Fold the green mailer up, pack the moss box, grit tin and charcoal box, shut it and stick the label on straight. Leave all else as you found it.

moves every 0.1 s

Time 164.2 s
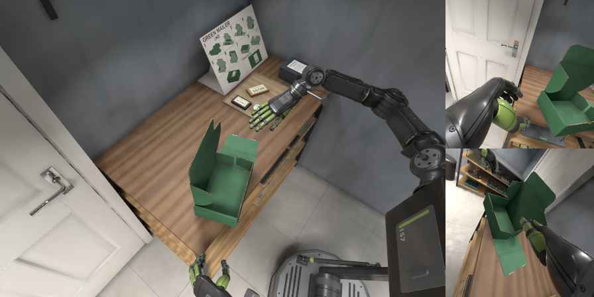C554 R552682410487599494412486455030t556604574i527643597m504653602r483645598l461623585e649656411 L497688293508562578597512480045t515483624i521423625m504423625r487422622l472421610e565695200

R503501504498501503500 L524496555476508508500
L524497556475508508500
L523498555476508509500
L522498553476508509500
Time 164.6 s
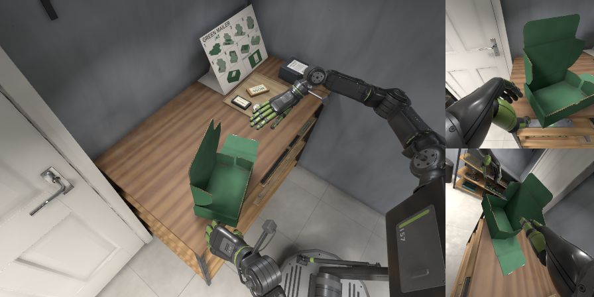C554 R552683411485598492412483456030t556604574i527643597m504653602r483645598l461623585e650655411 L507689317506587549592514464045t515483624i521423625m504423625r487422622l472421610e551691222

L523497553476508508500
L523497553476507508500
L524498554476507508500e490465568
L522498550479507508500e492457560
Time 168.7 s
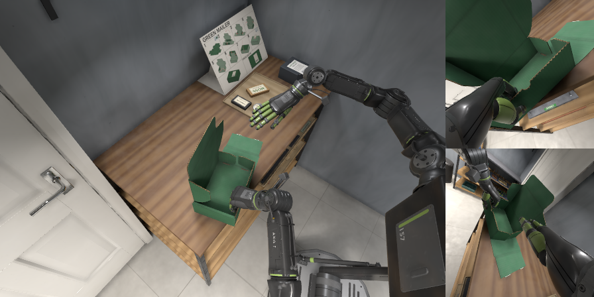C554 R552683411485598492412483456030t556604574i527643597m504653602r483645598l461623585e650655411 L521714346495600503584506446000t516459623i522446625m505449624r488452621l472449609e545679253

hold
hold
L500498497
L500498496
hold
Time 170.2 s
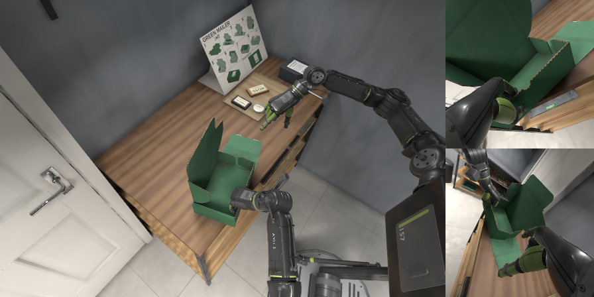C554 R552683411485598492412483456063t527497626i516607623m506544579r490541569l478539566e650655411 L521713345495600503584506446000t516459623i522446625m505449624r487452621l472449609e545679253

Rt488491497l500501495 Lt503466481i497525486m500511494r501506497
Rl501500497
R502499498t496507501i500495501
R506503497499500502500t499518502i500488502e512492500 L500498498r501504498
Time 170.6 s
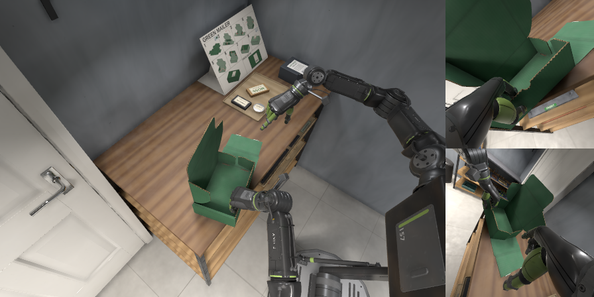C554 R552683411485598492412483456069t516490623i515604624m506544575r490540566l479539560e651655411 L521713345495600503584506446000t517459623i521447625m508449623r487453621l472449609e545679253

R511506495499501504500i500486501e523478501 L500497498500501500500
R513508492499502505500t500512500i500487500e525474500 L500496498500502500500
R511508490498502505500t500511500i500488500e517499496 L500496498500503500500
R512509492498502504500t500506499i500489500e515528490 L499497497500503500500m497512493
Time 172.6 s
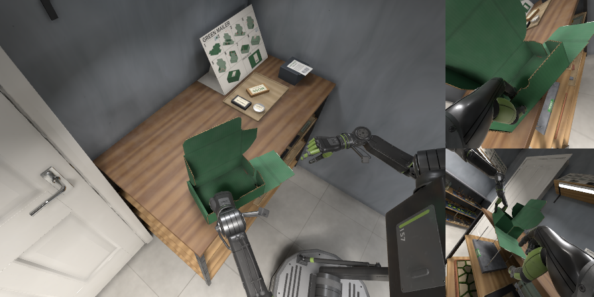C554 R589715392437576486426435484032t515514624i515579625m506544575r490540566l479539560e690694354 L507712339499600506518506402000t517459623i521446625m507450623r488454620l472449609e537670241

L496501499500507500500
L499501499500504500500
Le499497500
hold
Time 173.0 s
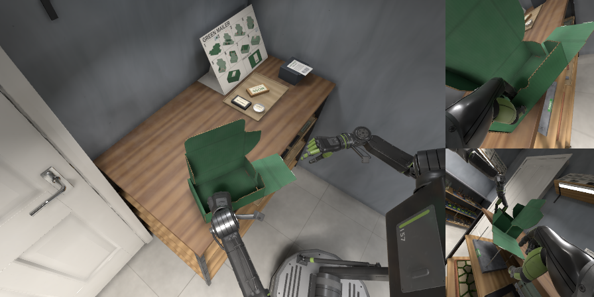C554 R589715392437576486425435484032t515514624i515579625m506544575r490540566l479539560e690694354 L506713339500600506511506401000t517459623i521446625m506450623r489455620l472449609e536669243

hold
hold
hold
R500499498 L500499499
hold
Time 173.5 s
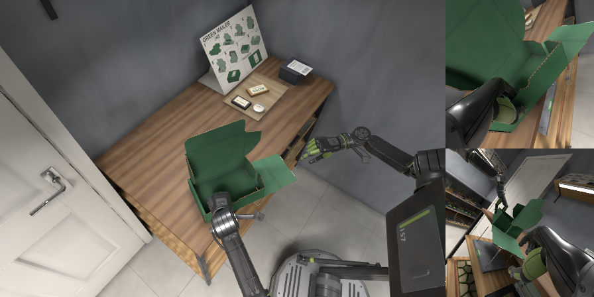C554 R589715391437576486425435484032t515514624i515579625m506544575r490540566l479539560e690694354 L506713339500600505511505401000t517459623i521446625m506450623r488455620l472449609e536669243

R500498498
hold
Lt500467482r500502499
hold
L501500499
L501503499
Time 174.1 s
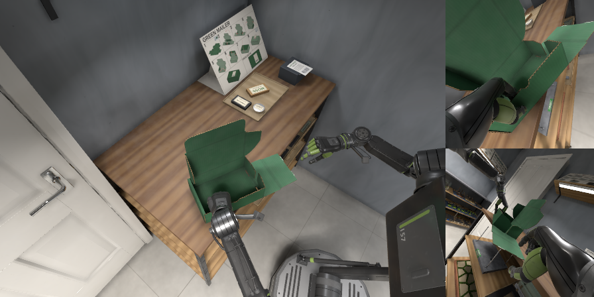C554 R589715391437576486425435484032t515514624i515579625m506544575r490540566l479539560e690694354 L506713339500600506511506401000t516459623i521446625m506450623r488454620l472449609e536669243

L501506499
L501506499
L501507498
L501510498
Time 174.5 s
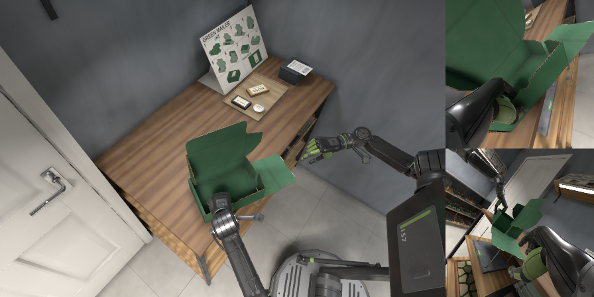C554 R589715391437576486426435484032t515514624i515579625m506544575r490540566l479539560e690694354 L506715340500600506511506401000t516459623i521446625m506450623r488455620l472449609e537670243

L501510498499500500500
hold
hold
R487491495502499492500t500488500i500512500 L500511498
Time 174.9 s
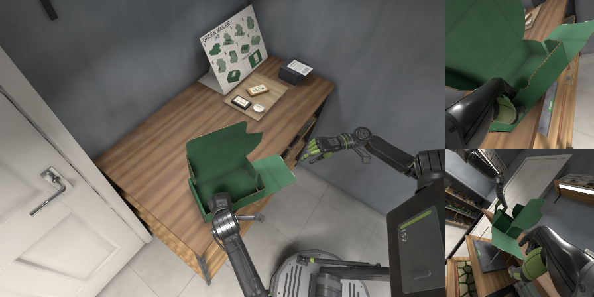C554 R589715391437576486426435484032t515514624i515579625m506544575r490540566l479539560e690694354 L506715340499600506511507401000t516459623i521446625m506450623r488455620l472449609e537670243

R475482491504498485500t500476500i500524500 L500513498
R471478488505497483500t500476499i500523499 Lt505463478i498523489m499507497
R471479488505497483500i500513498 L500514498
R470479488505497484500i500504499
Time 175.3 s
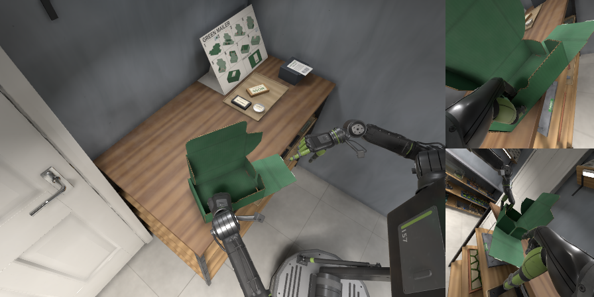C554 R579707386458590489413456476070t515489623i515604624m506544575r490540566l479539560e689683376 L506715340499600507511507401000t517459623i521446626m505450623r488455620l472449609e537670243

R469479488504497484500
R469479488504497484500 L501515498
R470479488504498484500
R477484490504499488500
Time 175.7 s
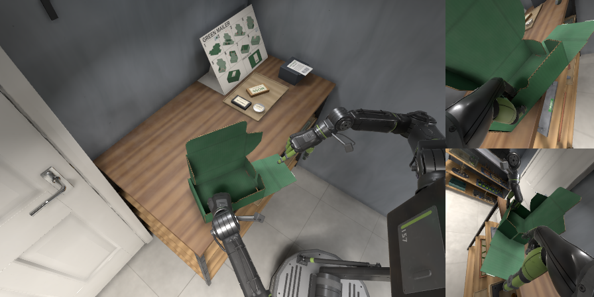C554 R567699381481598495407480469072t515488623i515605624m506544575r490540566l479539560e671666401 L506715340499600507511507401000t517459623i521446626m504450623r488455620l472449609e537670243

R484489493502499492500
R487492494501498494500
R489492497501499494500
R489493497501500494500
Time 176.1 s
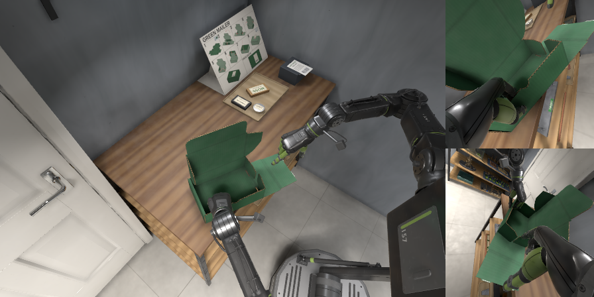C554 R562695379493600498406493467072t515488623i515605624m506544575r490540566l479539560e660652410 L506715340499600507511507401000t517459623i521446626m504450623r488455620l472449609e537670243

R488501496501499495500
R488511495502499495500
R491523496501499496500
R495531498
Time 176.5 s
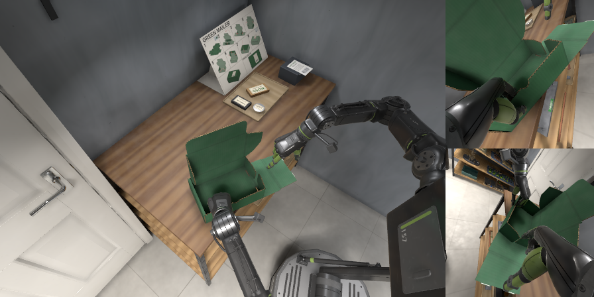C554 R559700377500600500406500466072t515488623i515605624m506544575r490540566l479539560e651662409 L506715340499600507511507401000t517459623i521446626m504450623r488455620l472449609e537670243

R494531499
R489526498
R482518496
R476510494
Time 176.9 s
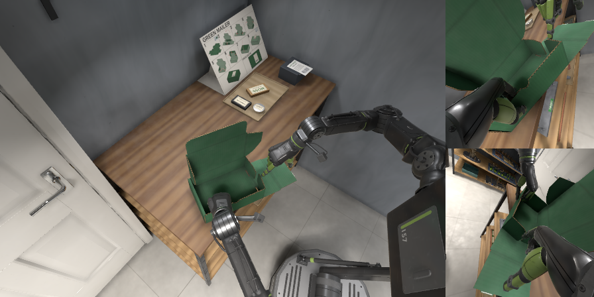C554 R554711376500600500406500466072t515488623i515605624m506544575r490540566l479539560e648670405 L506715340499600507511507401000t517459623i521446626m504450623r488455620l472449609e537670243

R474504490
R476501486
R479500483
R482500479
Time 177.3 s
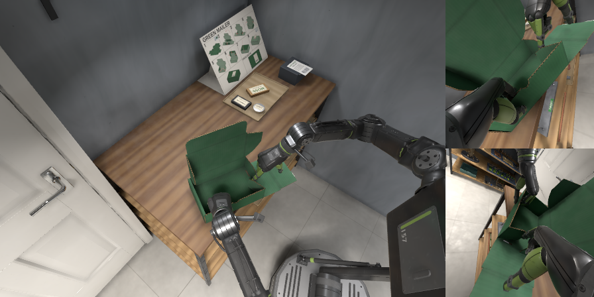C554 R544712371500600500406500466072t515488623i515605624m506544575r490540566l479539560e636678401 L506715340499600507511507401000t517459623i521446626m504450623r488455620l472449609e537670243

R488500478i500501500
R494500478
R497499479
R497499479
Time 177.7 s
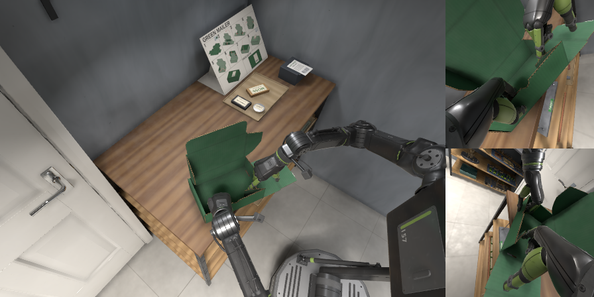C554 R541712361500600500406500466072t515488623i515605624m506544575r490540566l479539560e630682398 L506715340499600507511507401000t517459623i521446626m504450623r488455620l472449609e537670243

R498500485i501501500
Ri501501500
R501500507
R502500519i502502500
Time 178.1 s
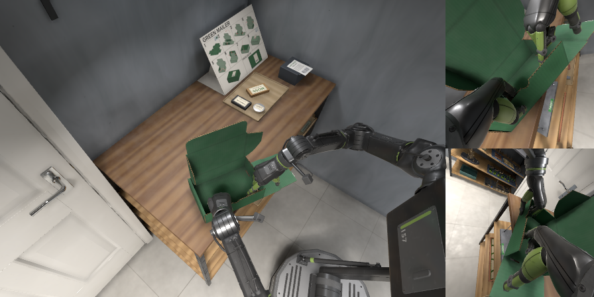C554 R541712358500600500406500466072t515488623i515606624m506544575r490540566l479539560e629683397 L506715340499600507511507401000t517459623i521446626m504450623r488455620l472449609e537670243

R504500527
R506500528
R509500524i500501500
R512499519
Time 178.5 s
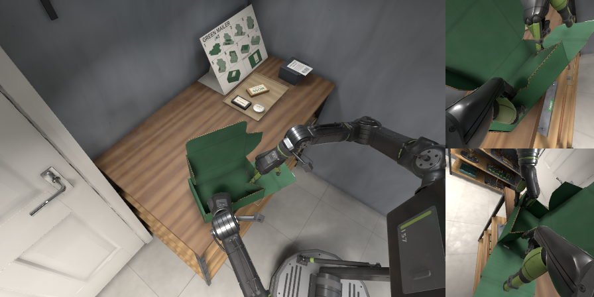C554 R543712370500600500406500466072t515488623i516605624m506544575r490540566l479539560e635678401 L506715340499600507511507401000t517459623i521446626m504450623r488455620l472449609e537670243

R513500514i499500500
R511500510
R511500508
R513500507
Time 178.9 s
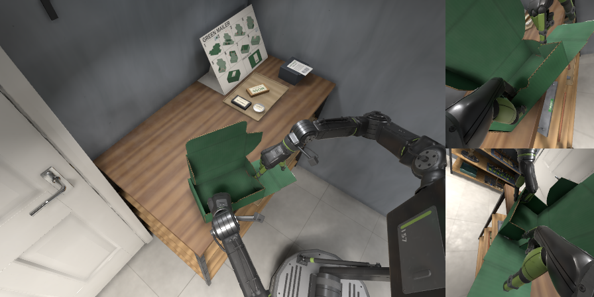C554 R549712375500600500406500466072t515488623i515605624m506544575r490540566l479539560e642674404 L506715340499600507511507401000t517459623i521446626m504450623r488455620l472449609e537670243

R521498509
R531496511
R532495511
R526496509500500500500
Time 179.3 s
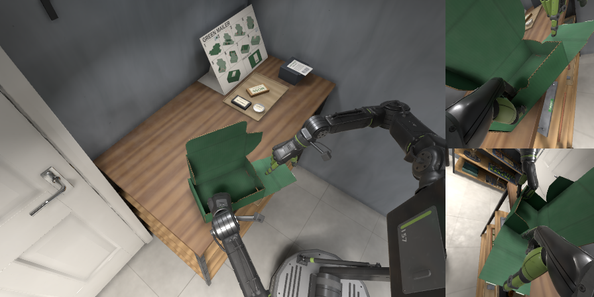C554 R561711379500600500406500466072t515488623i515605624m506544575r490540566l479539560e655662408 L506715340499600507511507401000t517459623i521446626m504450623r488455620l472449609e537670243

R521497508
R519497507500500501500e512434510
R516499505499501504500e498411509
R513501503498502507500e491421502
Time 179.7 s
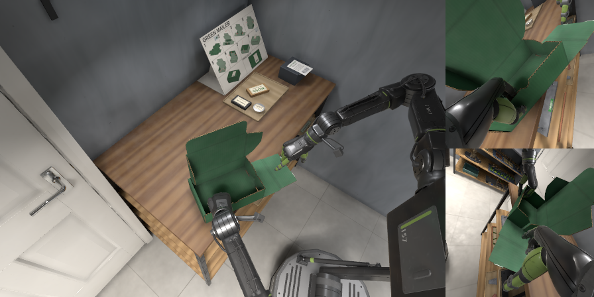C554 R570710382497600500406497467072t515488623i515605624m506544575r490540566l479539560e660634412 L506715340499600507511507401000t517459623i521446626m504450623r488454620l472449609e537670243

R512502503497502510500e498453496
R512502503497502510500
R509502503498502508500
R507502502498502506500
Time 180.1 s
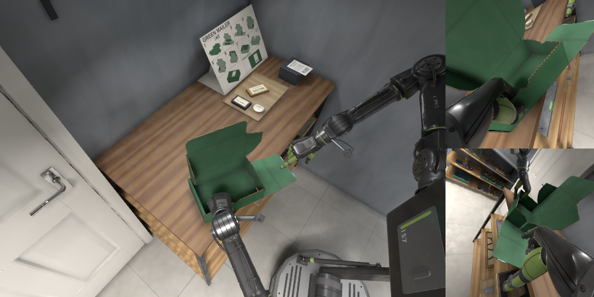C554 R575710383483598496406483470072t515488623i515605624m506544575r490540566l479539560e662621410 L506715340499600507511507401000t517459623i521446626m504450623r488454620l472449609e537670243

R506502501498501505500
R507502501499501505500
R507503501499501506500
R506503501498501506500
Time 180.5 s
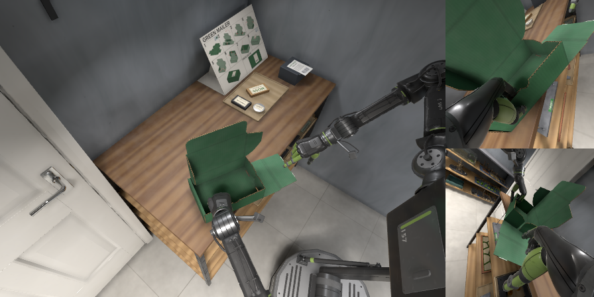C554 R578711384474596494408473473072t515488623i515605624m506544575r490540566l479539560e669625408 L506715340499600507511507401000t517459623i521446626m504450623r488454620l472449609e537670243

R507503502498502506500
R508503501498502506500
R508503500498501507500
R508503501498501507500
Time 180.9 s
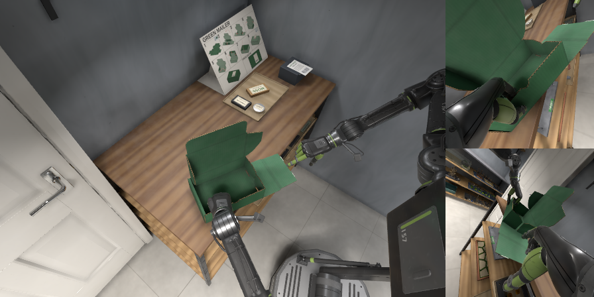C554 R581712384464593492410463476072t515488623i515605624m506544575r490540566l479539560e676630405 L506715340499600507511507401000t517459623i521446626m504450623r488454620l472449609e537670243

R511504503497503510500
R516506504496504514500e515506493
R519506504496504516500e510506495
R520507504496504517500e499504501
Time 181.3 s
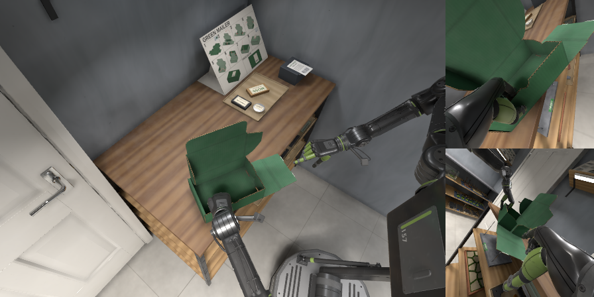C554 R587714386446583490418445483072t515488623i515605624m506544575r490540566l479539560e682632403 L506715340499600507511507401000t517459623i521446626m504450623r488454620l472449609e537670243

R514505503497503512500e491501505
Re495500503
hold
L501515498
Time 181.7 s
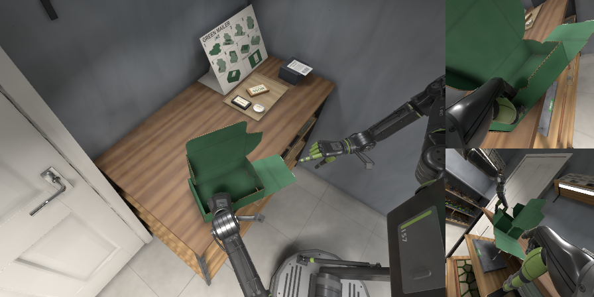C554 R591715387437577490424436487072t515488623i515605624m506544575r490540566l479539560e680632404 L506715340499600507511507401000t517459623i521446626m504450623r488454620l472449609e537670243

hold
hold
R498500500
R497501500
hold
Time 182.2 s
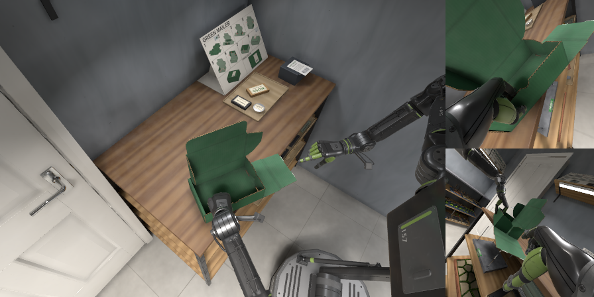C554 R591715387437577489424436487072t515488623i515605624m506544575r490540566l479539560e679633404 L506715340499600507511507401000t517459623i521446626m504450623r488454620l472449609e537670243

R497500500
hold
hold
R497514500499500504500t500510502i500495502
R496529499498500507500t500517502i500489502
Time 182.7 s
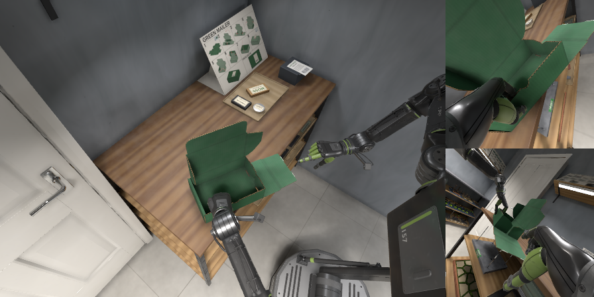C554 R590717387435575489426434487069t515490624i515604624m506544575r490540566l479539560e676634406 L506715340499600507511507401000t517459623i521446626m504450623r488454620l472449609e537670243

R495535499498500508500t500515501i500489501
R495535498499500508500t500510500i500488500e445532514 L501516498
R493532497499500507500t500509499i500490499e458535506
R492527495499500505500t500505500i500489500e474535499
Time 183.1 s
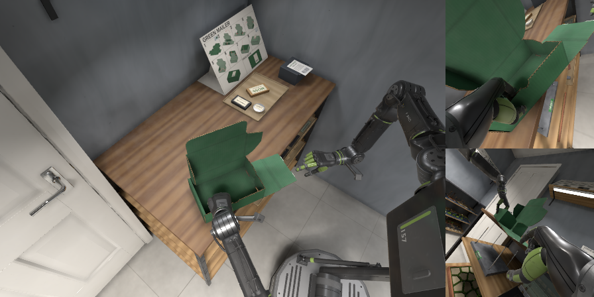C554 R588732386427567487434425489044t515507625i515588625m506544575r490540566l479539560e654648412 L506715340499600507511507401000t517459623i521446626m504450623r488454620l472449609e537670243

R487517494500501503500t500505500i500495500e484522498
R482509492t499500500i500499500e492514498
R479502491t500511499i501490499m500500499r500500499l500500499
R480498491t500503500i500497500m500499500r500499500l500501500
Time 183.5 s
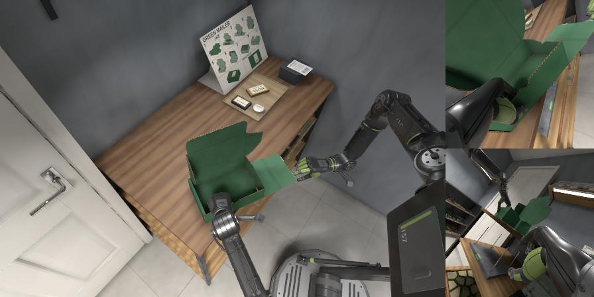C554 R581737383425565487436424489034t515513624i515580625m506544574r490540566l479539559e649655411 L506715340499600507511507401000t517459623i521446626m504450623r488454620l472449609e537670243

R482490494500499500500t501512499i501487499m500500499r500500499l500500499
R486483496500498500500t500498500i499504500m500500501r500500501l500500501
R489477499500496499500m500500501
R490472502500495499500i499509501m500500501
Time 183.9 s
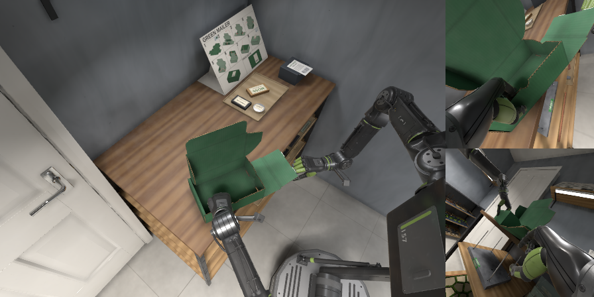C554 R575730381425565485437424487029t515517624i515577625m506544575r490540566l479539560e651651412 L506715340499600507511507401000t517459623i521446626m504450623r488454620l472449609e537670243

R489470503500494500500i500506500
R488470502500494500500t500499500m500500499
R485471501500494500500i500502500
R483473500500493500500
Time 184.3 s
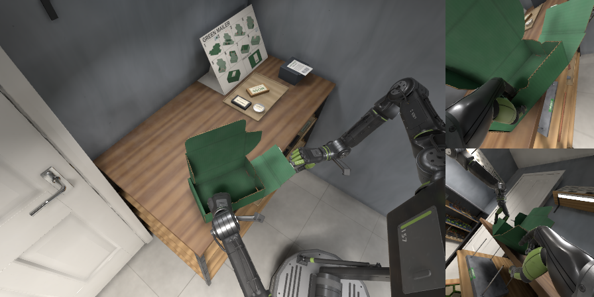C554 R570717381427565479438424481033t515515624i515582625m506544574r490540567l479539560e657643412 L506715340499600507511507401000t517459623i521446626m504450623r488454620l472449609e537670243

R480475499500493500500i499500500
R477477498500493500500i499500500
R475480497500494500500i500499500
R473483496500495500500
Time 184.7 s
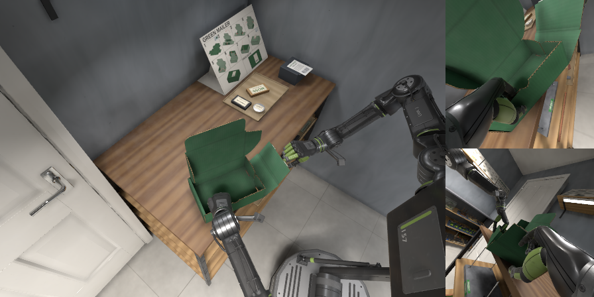C554 R561707380429565471440424475033t515515624i515580625m506543574r490540567l479539560e658641412 L506715340499600507511507401000t517459623i521446626m504450623r488454620l472449609e537670243

R471485495499496500500
R470487494
R470490493
R472493493
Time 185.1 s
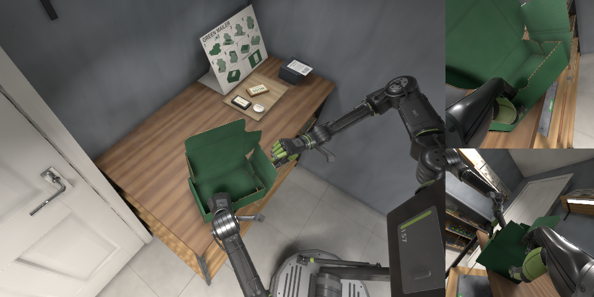C554 R549702377431564468442423473032t515515624i515579625m506543574r490540567l479539560e651643413 L506715340499600507511507401000t517459623i521446626m504450623r488454620l472449609e537670243

R482497495
R493499498
L501515498
R499500500
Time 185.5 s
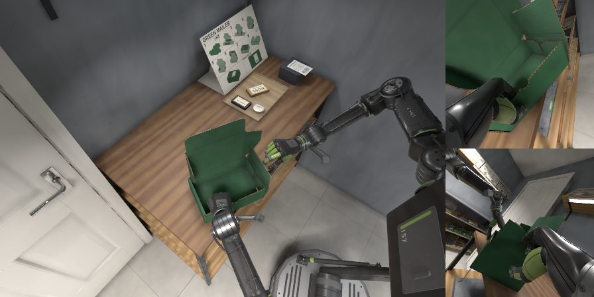C554 R545701376430564468441423473032t515515624i515579625m506543574r490540567l479539560e648644413 L506715340499600507511507401000t517459623i521446626m504450623r488454620l472449609e537670243

hold
R497500499
R492499497
R487499495
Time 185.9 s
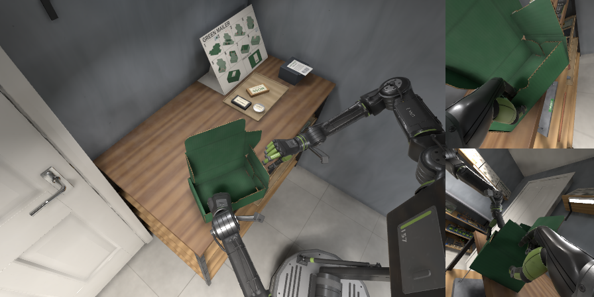C554 R544701376430564468441423473032t515515624i515579625m506543574r490540567l479539560e647645413 L506715340499600507511507401000t517459623i521446626m504450623r488454620l472449609e537670243

R484499493e486501501
R484500493
R484503493
R485507493501500499500i499503500
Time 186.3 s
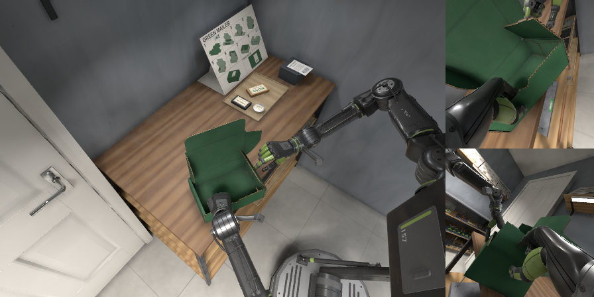C554 R538701373430564468442423473031t515515624i515577625m506543574r490540567l479539560e641646413 L506715340499600507511507401000t517459623i521446626m504450623r488454620l472449609e537670243

R486509494502500497500i499504500
R487510494503500494500
R488510495504500490500i500504500
R490509496506500486500t500501500i501500500
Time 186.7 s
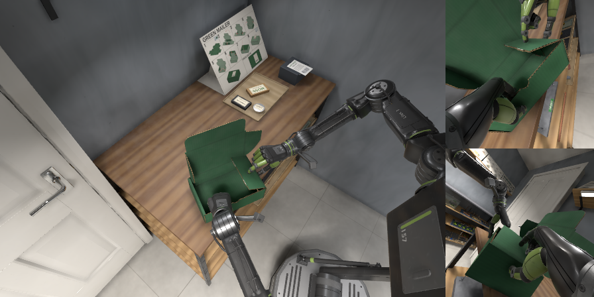C554 R533705371436571470436430470033t515515624i514581625m506543574r490540567l479539560e636647413 L506715340499600507511507401000t517459623i521446626m504450623r488454620l472449609e537670243

R492508497507500484500
R494506498508500484500t501506500i501494500r500500499l500500499
R494505497508500483500t501508500i501493500m500500498r500500498l500500498
R494506497508500483500i500493500m500500497r500500497
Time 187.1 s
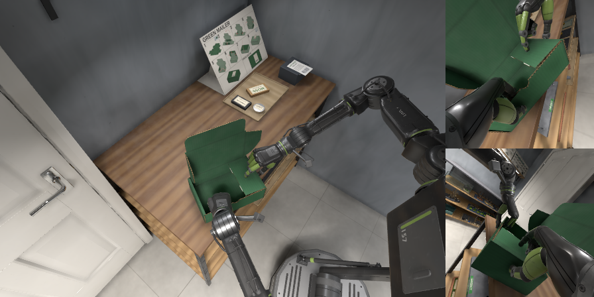C554 R531708370455587479421451463030t515516624i515578625m506544573r490540566l478539559e631642413 L506715340499600507511507401000t517459623i521446626m504450623r488454620l472449609e537670243

R494506497507500483500t500507499l501500498
R495506497507500483500r500501498
R495506498508500483500t501507499
R496506499508500484500e462461483
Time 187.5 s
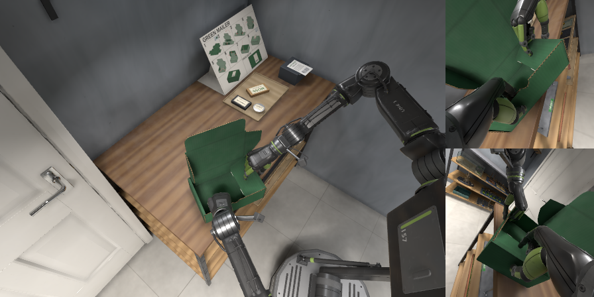C554 R531710369478597489412475459026t514518624i515574625m506543571r490541563l479539557e616625410 L506715340499600507511507401000t517459623i521446626m504450623r488454620l472449609e537670243

R496505500508501484500
R497505500508500483500
R498505500508500483500t501509499i501496499e480498490
R499505500507500483500e483503492
